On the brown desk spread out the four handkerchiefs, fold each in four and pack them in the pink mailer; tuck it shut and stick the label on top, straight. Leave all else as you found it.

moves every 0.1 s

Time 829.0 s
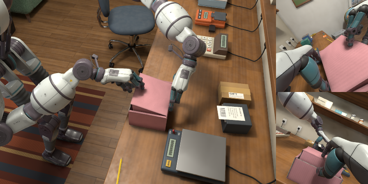C548 R495713443552585504584450478028t522524653i523590655m509554589e350729399 L537723433484598493525510596065t522500653i521384655m509446593e499649555

R499502501501500505500
R499502500501500503500
R500501500500500502500
Ri500497499
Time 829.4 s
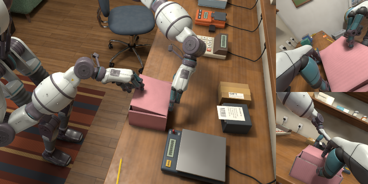C548 R494714443548588505586454477028t522524653i522590655m509554589e352728399 L537723433484598493525510596065t522501653i521384655m509446593e499649555

hold
hold
hold
R499502500i500499500
R499504500
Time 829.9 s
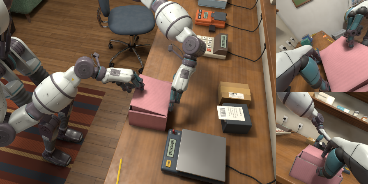C548 R494714443548588505586454478027t522524653i522589654m509554589e352728399 L537723433484598493525511596065t522501653i521384655m509446593e499649555

R500506500e497499497
R500506500
R500505500
R500506500
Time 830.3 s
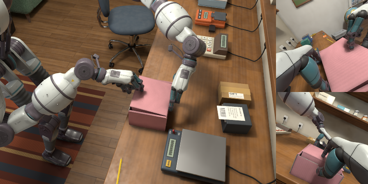C548 R494716443548588505586454478027t522524653i522589654m509554589e351728398 L537723433484598493525511596065t522501653i521384655m509446593e499649555

R500505500
R500505500i499500500
R500505500
R500506500
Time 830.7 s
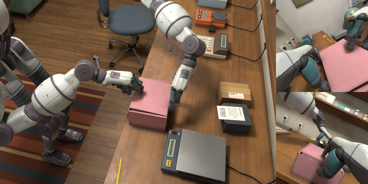C548 R494718443548588505586454478027t522524653i522589654m509554589e350728399 L537723433484598493525511596065t522501653i521384655m509446593e499649555

R500506500i500501500
R500505500
R500505500
R500505500
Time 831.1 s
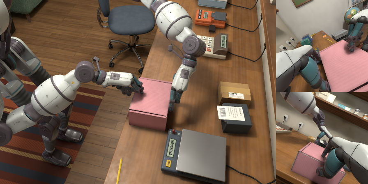C548 R494720443548588505586454478028t522524653i522590654m509554589e349728399 L537723433484598493525511596065t522501653i521384655m509446593e499649555

hold
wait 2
R501501500i500500501
R501502500
R500503500
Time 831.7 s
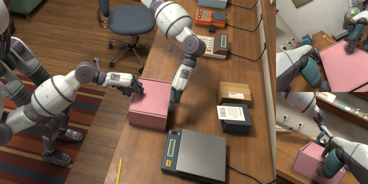C548 R494721443548588505586454478028t522524653i522591655m509554589e348728399 L537723433484598493525511596065t522501653i521384655m509446593e499649555

R500504500
hold
Ri500499499
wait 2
Ri500498500
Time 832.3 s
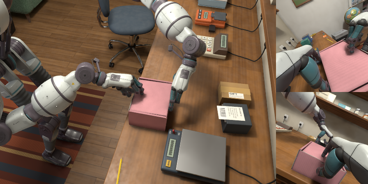C548 R494721443548588505586454478028t522524653i522591655m509554589e348728399 L537723433484598493525511596065t522501653i521384655m509446593e499649555

R500499500
R500498500
R500496500
R500493500i500501500m500500502
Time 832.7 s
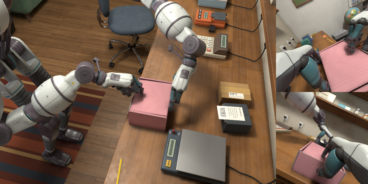C548 R494720443548588505586454477027t522524653i522590655m509554589e348728399 L537723433484598493525510596065t522501653i521384655m509446593e499649555

R500490500i500502500m500500503
R500488500
R501487500m500501502
R501487500e509499495
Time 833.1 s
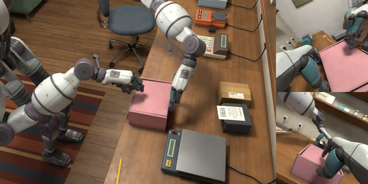C548 R494715443548588505586454477029t522524653i522592655m509554592e351728399 L537723433484598493525510596065t522501653i521384655m509446593e499649555

R500488500m500500501
R500490499
R500493500
hold
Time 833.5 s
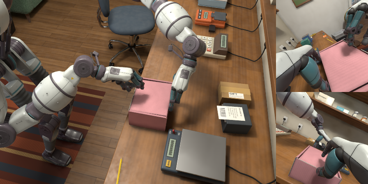C548 R494711443548588505586454478028t522524653i522592655m509554593e353728398 L537723433484598493525510596065t522501653i521384655m509446593e499649555

R500500500
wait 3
R500500499 L502496501499500499500t500497500i500503500
R499499498500499500500 L504492502498499498500t500493500i500507500
R498497496500498500500 L508484503497497497500t500490500i500509500
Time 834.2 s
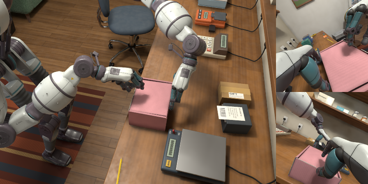C548 R494711442548588505586454478028t522524653i522592655m509554593e353728397 L538722434485599492525511596060t522497653i521387655m509446593e499648556

R497495494499497500500 L510477505495496496500t500489500i500510500
R496494491499497500500 L513474507493496495500t500489500i500510500
R496494490499496500500 L515477508493495494500t500490500i500511500e497494521
R496496489499495500500 L516485508492495495500t499490500i500511500e496498519
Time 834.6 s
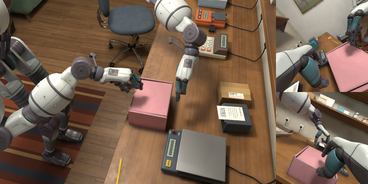C548 R492709439547588506587454483028t522524653i522592655m509554593e352725390 L543712436493598483520518596040t522484653i521401655m509446593e498646564

R497497488499495500500 L517493508491494497500t500491500i501511500
R497499487499496501500 L516501509491494499500t500491500i501510500
R497498488499495500500 L516501509491494499500t500491500i501505500
R497498488499495500500 L517501510491493500500t500492500i501505500
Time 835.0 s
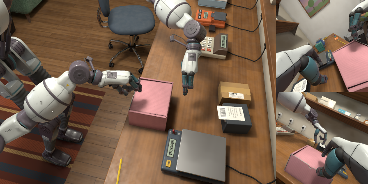C548 R491708434547588508588454490028t522524653i522592655m509554593e350720381 L550710438498595470512530595023t521472653i522413655m509446593e495649571

R496498487499495500500 L516502511491493500500t500500499
R496498487499495500500 L515501510490494500500t501497499i501508499m500500497
R497498487499495499500 L516502510490494499500t500498500i500501500m499500500
R497498487499495499500 L516502510490494500500t500499500i500501500
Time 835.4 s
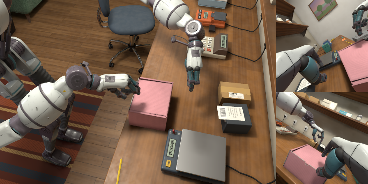C548 R489707429547588510588453497028t522524653i522592655m509554593e347714371 L557710442501590457504543590015t522468653i523419654m509446591e491657575

R497498487499495500500 L515502509491493500500t500495499i500504499m500500499
R497499487499495500500 L514502507491493500500t500499500i500499500m500500501e491516506
R497500486499495500500 L515502506491494499500t500498500i500501500m501500500e491517504
R496500486499495500500 L515502504490494500500t499502501i499497501m500500501e490519501
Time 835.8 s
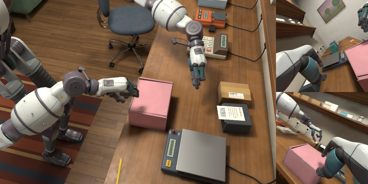C548 R488707424546588511588453505028t522524653i522592655m509554593e344707361 L564710445505584446495554584013t522466653i523419654m509446592e487664578

R496499486499495500500 L514503502490493500500t500501501e490521498
R497499485499495499500 L514503500491493499500
R497500485499495499500 L514504500491494498500i500499500
R496501485499494499500 L514506498491494498500
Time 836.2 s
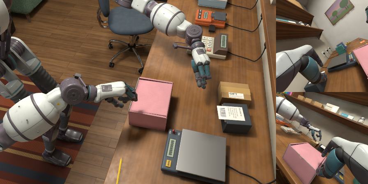C548 R486706418546588513587453512028t522524653i522592655m509554593e340698352 L570711445511576436488565575015t521467654i523417655m509446592e483673576

R496501484499493499500 L514510496491493498500
R496502483499493499500 L514513495491493497500
R496503484499493498500 L514516495491493497500e483536474
R496503484499493498500 L515518494491494497500e483536469
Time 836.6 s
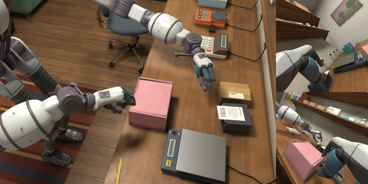C548 R485707412546587516585451522028t522524653i522592655m509554593e337685343 L577715443519566428484575564015t521467654i523417655m509446592e478685568

R496504482499493499500 L514520493491494497500e485531467
R495504482499493499500 L514519492491493497500e485527464
R495504482499494499500 L514519491491493497500e485524460
R495505482499494499500 L511518489493494497500e490517461
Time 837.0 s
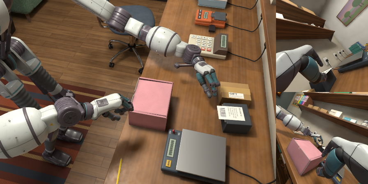C548 R483709404546587518581450531028t522524653i522592655m509554593e335670334 L583723439528555422481583552015t521467654i523417655m509446592e472697552

R496505484500494500500 L508516487495496498500
R498502487500495500500 L506509488497498498500
R499503492500497500500 L503507491498498499500
L501503495
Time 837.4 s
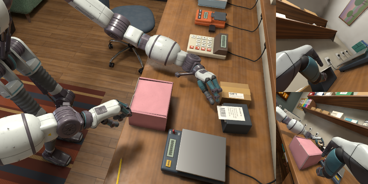C548 R482710399546586521578450537028t522524653i522592655m509554593e335658328 L586727434532550420482587546015t521467654i523417655m509446592e470699541

R499500500
L500499500
hold
hold
L501500499
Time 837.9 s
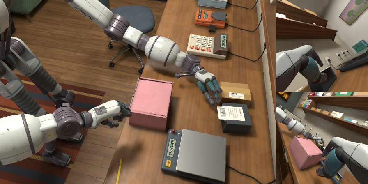C548 R481710399545586521578450537028t522524653i522592655m509554593e335657328 L586728434533550420481587546015t521467654i523417655m509446592e470699541

L501500498
L502500495
L503501493
L505502491
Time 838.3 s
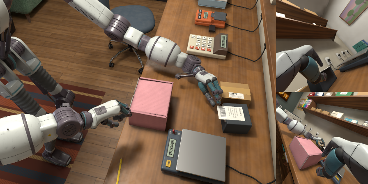C548 R481710399545586521578450537028t522524653i522592655m509554593e335658328 L587728432533550420481587546015t521467654i523417655m509446592e471699538

L506502490
L506501489
L505502489
L505501491500500501500
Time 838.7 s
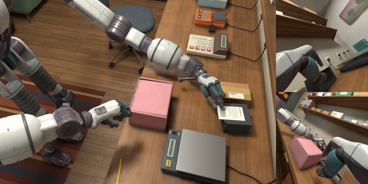C548 R481710399545587521578450537028t522524653i522592655m509554593e335658328 L589728427533550420481587546015t521467654i523417655m509446592e474695532

L504501492
L503501494
L502501497
L501500499
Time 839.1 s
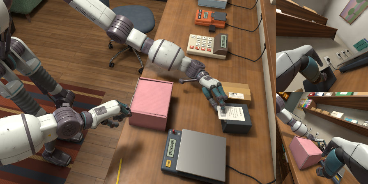C548 R481710399545586521578450537028t522524653i522592655m509554593e336658328 L590729425532550420481587546015t521467654i523417655m509446592e475693528

hold
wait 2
Lt500497500i500502500
Lt500494500i501505500
Lt500494500i501505500
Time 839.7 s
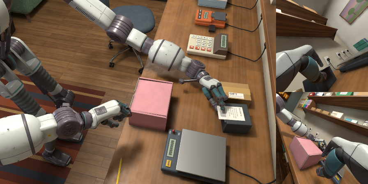C548 R481710399545586521578450537028t522524653i522592655m509554593e335658328 L590729425532550420481587546010t522463654i524420655m509446592e475693528

Lt500494500i501505500
Lt500495500i500505500
Lt500495500i500505500
Lt499495500i500505500
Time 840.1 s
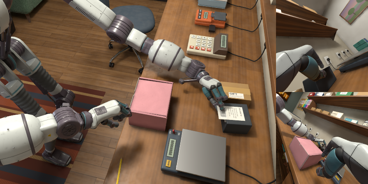C548 R481710399545586521578450537028t522524653i522592655m509554593e335658328 L590729425532550420481587546000t522457654i524426655m508446592e475693528

Lt500495500i501505500
Lt500494500i501506500
Lt500494500i501506500
Lt500498499i500502499
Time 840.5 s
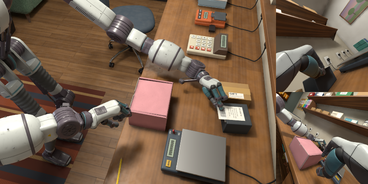C548 R481710399545586521578450537028t522524653i522592655m509554593e336657328 L590729425532550420481587546000t522451654i525431656m508446592e475693528

Lt500496498i500505498m500500498
Lm500501496
Lt500495498i501507498
Lm500500496
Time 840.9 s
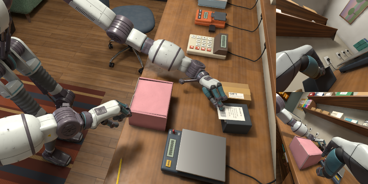C548 R481710399545586521578450537028t522524653i522592655m509554593e335658328 L590729425532550420481587546000t521449652i524431655m508447589e475693528

Lm500500496
Lm500500496
Lm500500496
L500500501m500500497
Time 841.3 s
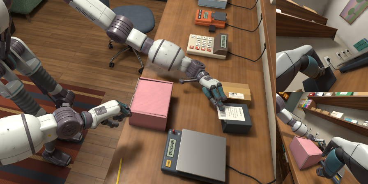C548 R481710399545586521578450537028t522524653i522592655m509554593e335658328 L590729425532550420481587546000t521448652i524431655m509446583e475693528

L500498501m500499497
L499497501
L499495501i501507498
L499493502t501497499m500499499
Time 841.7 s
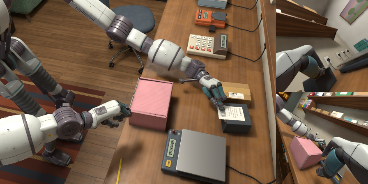C548 R481710399545586521578450537028t522524653i522592655m509554593e336658328 L590728425532550420481587546000t521449652i525432655m509445581e475694529

L499492502
L499492502t502496499
L499492500i501505498
L500495499
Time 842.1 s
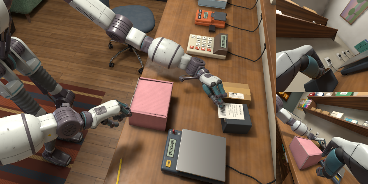C548 R481710399545586521578450537028t522524653i522592655m509554593e336657328 L590725425533550420481587546000t521449652i525433655m509444580e474695531

hold
hold
hold
L499496501
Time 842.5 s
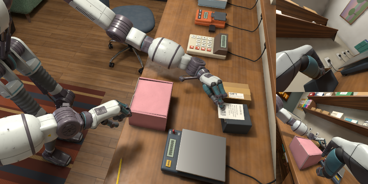C548 R481710399545586521578450537028t522524653i522592655m509554593e336657328 L590724425532550420481587546000t521449652i525433655m509444580e474695531

L499491501
L498485502499500500500
L496479503498501500500
L493476505498501501500
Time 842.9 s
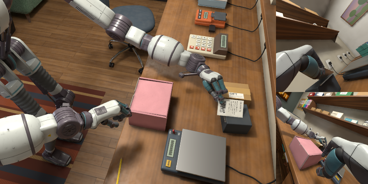C548 R481710399545586521578450537028t522524653i522592655m509554593e336657328 L589717426532549419481587545000t521449652i525433655m509444580e473696535

L491474504497501501500
L488478505497500501500
L485483504496500501500e491509519
L482487505496501501500
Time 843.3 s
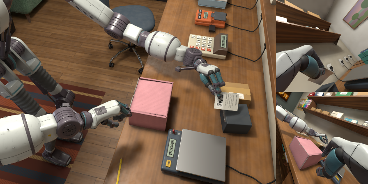C548 R481710399545586521578450537028t522524653i522592655m509554593e336657328 L583708428531546417479589541000t521449652i525433655m509444580e470699544

L479487505495501500500
L475489506495501501500
L472490507495501501500
L471491507495501501500
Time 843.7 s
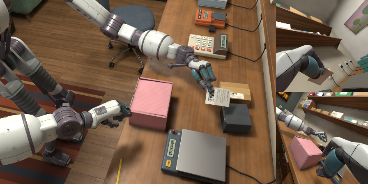C548 R481710399545586521578450537028t522524653i522592655m509554593e336657328 L572703431529541414478591536000t521449652i525433655m509444580e464705552

L469493507495501501500
L468494507495501501500e474519512
L468495508496501501500e473518511
L469497507496501501500e474516511
